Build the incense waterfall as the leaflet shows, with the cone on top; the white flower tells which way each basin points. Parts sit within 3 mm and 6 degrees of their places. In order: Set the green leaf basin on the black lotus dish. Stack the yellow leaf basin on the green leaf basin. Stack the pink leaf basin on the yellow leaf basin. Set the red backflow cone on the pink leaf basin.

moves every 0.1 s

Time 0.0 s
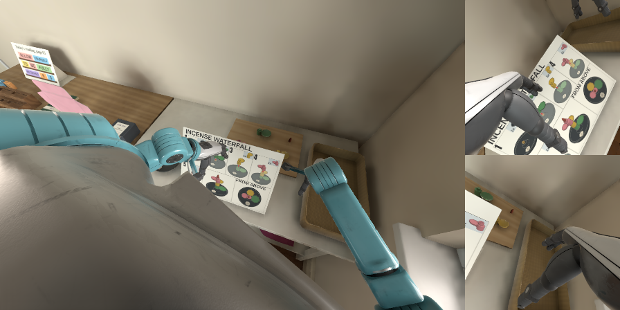C554 R566634321500600500567500574096t515488623i524605624m506606625e573593233 L483627332500600500433500426096t515512623i521394624m504394625e402586281 E542555

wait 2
Ri501500500
Ri502500500m501500500
Rm502500500
Rm502500500
hold
Ri501500500
hold
Ri501498501
R505498503t500505501i500491501m500494500
R514494507t500511501i500486501m500488500
R524489511t500512501i500488500m500488500
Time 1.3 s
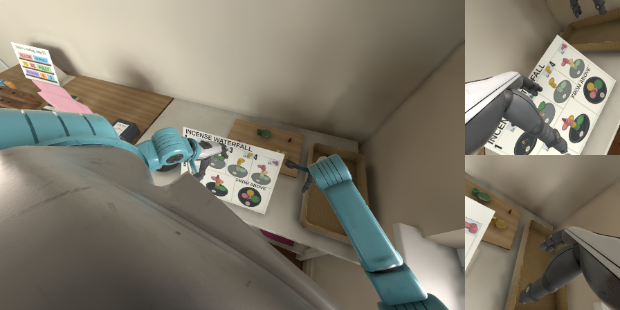C554 R569632323500600500567500574085t515495624i524594626m506598625e574592234 L483627332500600500433500426096t515512623i521394624m504394625e402586281 E542555

R533485515t500513500i500490499m500488500
R538483518t500512500i500489500m500488500
R541482520t500512500i500488500m500488500
R543481520t500513500i500489500m500488500
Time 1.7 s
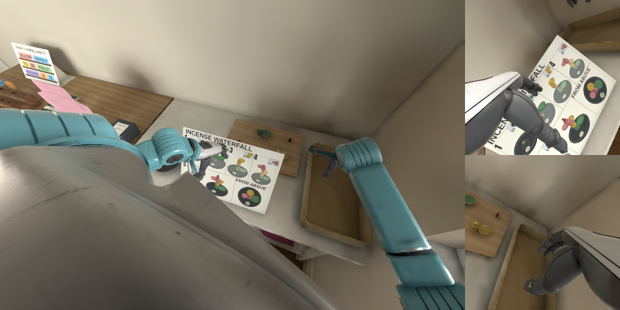C554 R585625330500600500567500574057t515510624i524580625m506584625e579585239 L483627332500600500433500426096t515512623i521394624m504394625e402586281 E542555

R544481520t500510500i500495500m500493500
R542481520t500503500i500496500m500495500
R539482519t500502500m500496500
R533484516m500498500
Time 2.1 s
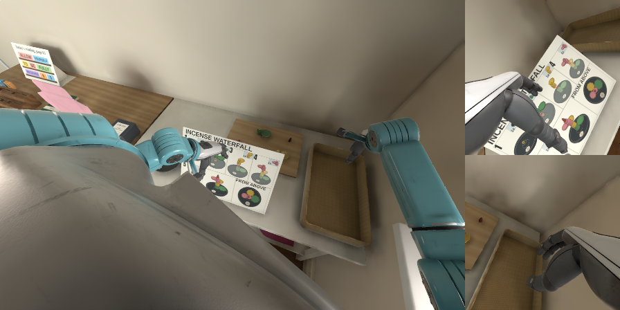C554 R602617338500600500567501574045t515516624i524575625m506576625e583575246 L483627332500600500433500426096t515512623i521394624m504394625e401586281 E542555

R528487513t500509499i499495500m500495499e507475514
R522490511t500501500i500499500m500499500e507476511
R518493508i500501500e506479509
R511496505t500497500e503486506
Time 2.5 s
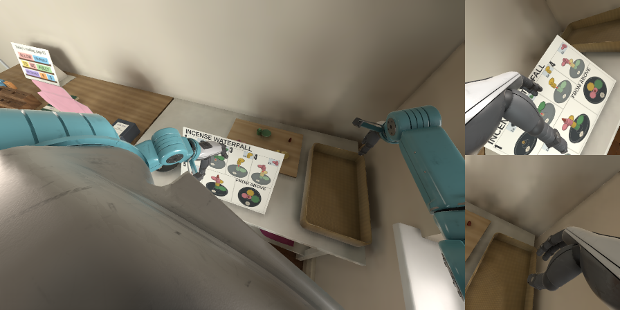C554 R611614342500600500567500574041t515519624i524574625m506575625e585565251 L483627332500600500433500426096t515512623i521394624m504394625e401586281 E542555

hold
R500499501
hold
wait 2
B501502505
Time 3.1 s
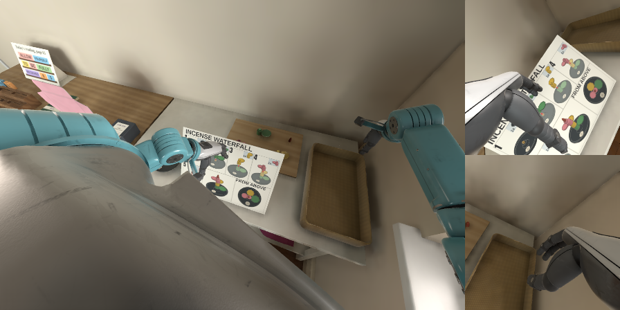C554 R612613343500600500567500574042t515518624i524575625m506575625e585564252 L483627332500600500433500426096t515512623i521394624m504394625e402586281 E542555

B502505513
B503508521
B504511529
B505513538
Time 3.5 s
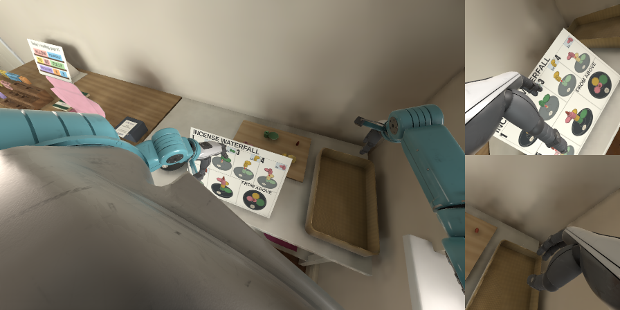C554 R612613343500600500567500574042t515518624i524575625m506575625e585564252 L483627332500600500433500426096t515512623i521394624m504394625e401586281 E542555

B506516545
R500500500 B507519552
B508522558
B509524564
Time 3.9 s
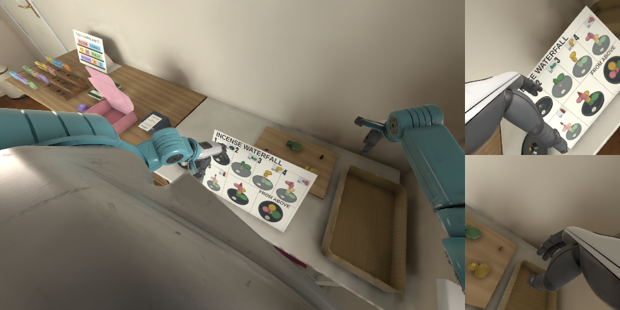C554 R612614343500600500567500574042t515518624i524575625m506575625e585564252 L483627332500600500433500426096t515512623i521394624m504394625e401586281 E542555

B510525569
B510527573
B510528576
B510529579
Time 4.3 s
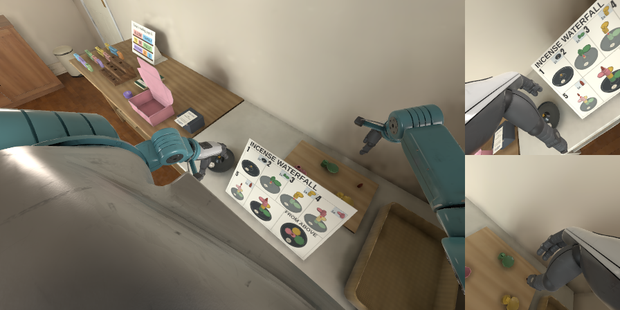C554 R612614343500600500567500574042t515518624i524575625m506575625e585564252 L483627332500600500433500426096t515512623i521394624m504394625e401586281 E542555

B510530581
B510531582
B510530581
B510530580
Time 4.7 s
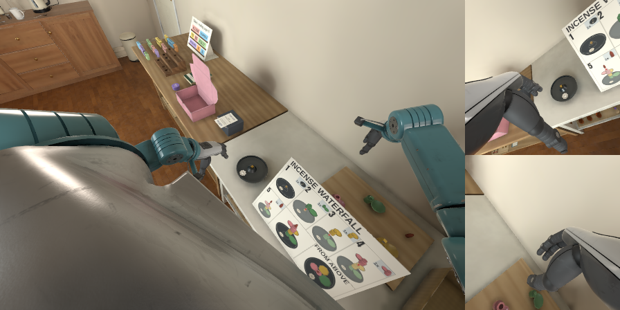C554 R612614343500600500567500574042t515518624i524575625m506575625e585563252 L483627332500600500433500426096t515512623i521394624m504394625e401586281 E542555

B510529579
B510528577
B509527573
B509525568
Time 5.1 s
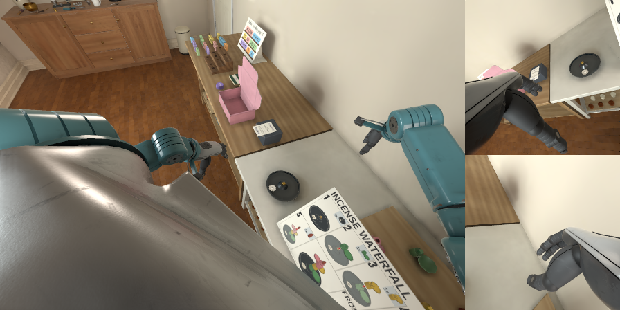C554 R612614343500600500567500574042t515518624i524575625m506575625e585563252 L483627332500600500433500426096t515512623i521394624m504394625e401586281 E542555

B509523563
B508521557
B507519551
B506516544
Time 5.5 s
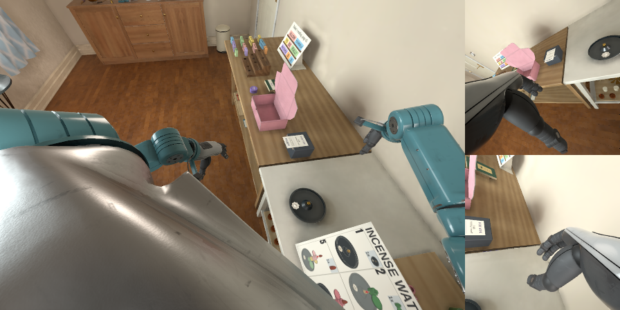C554 R612614343500600500567500574042t515518624i524575625m506575625e585563252 L483627332500600500433500426096t515512623i521394624m504394625e401586281 E542555

B505513536
B504510528
B503507520
B502504512
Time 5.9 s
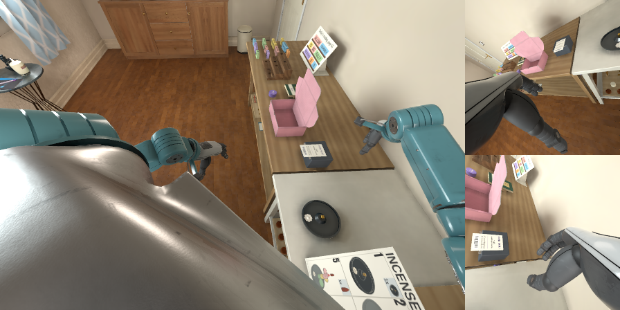C554 R612613343500600500567500574042t515518624i524575625m506575625e585564252 L483627332500600500433500426096t515512623i521394624m504394625e402586281 E542555

hold
hold
hold
L500501500
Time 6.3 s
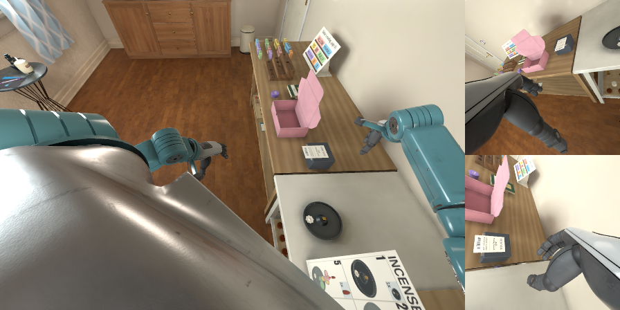C554 R612613343500600500567500574042t515518624i524575625m506575625e585564252 L483627332500600500433500426096t515512623i521394624m504394625e401586282 E542555

L500503500
Re502504500 L500505500e501506499
R500499500e503507500 L500507500e501509499
Re504509500 L500509500e501512499
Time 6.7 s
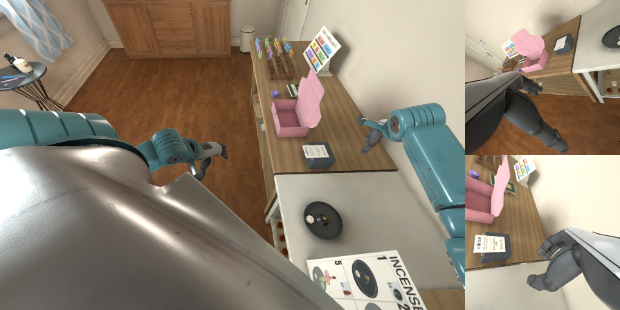C554 R611612343500600500567500574042t515518624i524575625m506575625e586563252 L483628332500600500433500426096t515512623i521394624m504394625e402586281 E542555

Re505509500 L500511500e501512499
Re505510500 L500514500e501514499
R500499500e505511500 L500515500e501515499
Re506513500 L500517500e501517499
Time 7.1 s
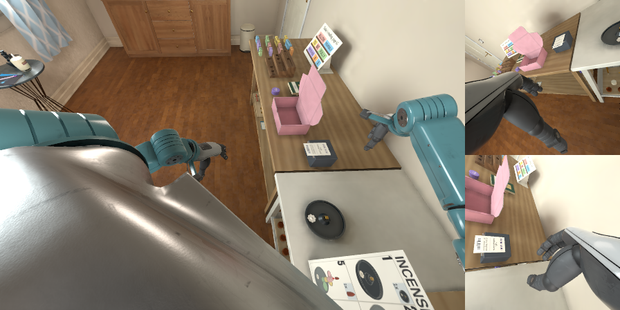C554 R611606342500600500567500574042t515518624i524575625m506575625e587562251 L482628331500600500433500426096t515512623i521394624m504394625e402586280 E542555

Re506514501 L500518500e501519499
Re506514501 L500520500e501520499
Re506514502 L500521500e501520498
Re506514502 L500522500e501521498
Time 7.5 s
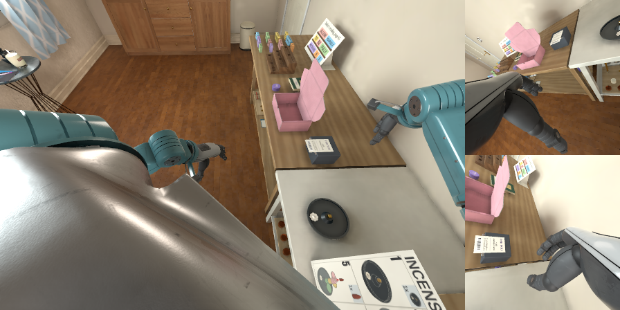C554 R610598341500600500567500574042t515518624i524575625m506575625e589560251 L481628330500600500433500426096t515512623i521394624m504394625e401586278 E542555

Re506514503 L500523500e501521498
Re506515503 L500523500e501521498
Re506514503 L500524500e501521499
Re505514504 L500525500499500501500e501521500
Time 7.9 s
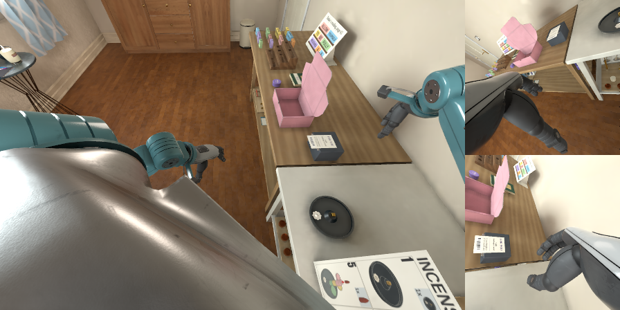C554 R609588340500600500567500574042t515518624i524575625m506575625e590557250 L480628329500600500433500426096t515512623i521394624m504394625e400585276 E542555

Re505513504 L500526500e502521501
Re505513504 L500525500499500501500e502521501
Re505513504 L500525500e501520501
Re505513505 L500523500499500501500e501520502
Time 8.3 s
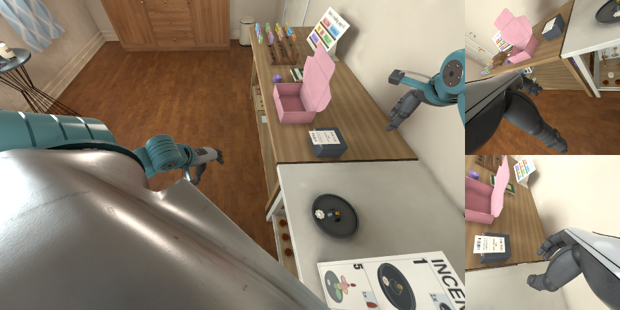C554 R608579338500600500567500574042t515518624i524575625m506575625e591553250 L479630327499600499433498426096t515512623i521394624m504394625e400585275 E542555

R500500500e505513505 L500523500e501520502
Re505513505 L500521500499500501500e501520503
Re504511505 L500519500e501517502
Re503509504 L500516500499500501500e501514502
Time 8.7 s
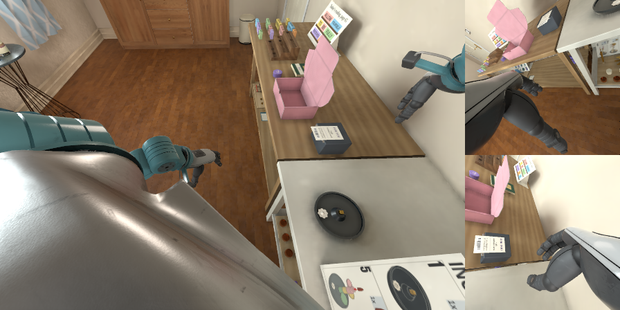C554 R606570337500600500567500574042t515518624i524575625m506575625e592550250 L477630325497600497433496426096t515512623i521394624m504394625e398584274 E542555

R500500500e503507504 L500515500e501512501
Re502506503 L500513500499500500500e501510501
Re502505502 L499511500e500508501
L499507500e500504501
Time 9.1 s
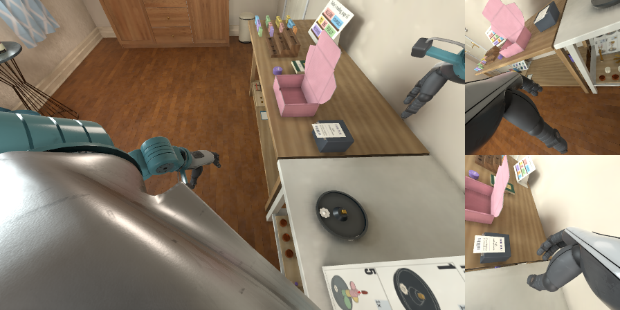C554 R605565335500600500567500574042t515518624i524575625m506575625e592547251 L476630324497600496433495426096t515512623i521394624m504394625e397583273 E542555

R500502500 L500504500e501503501
L500502500500500501500e501502500
R500501500
hold
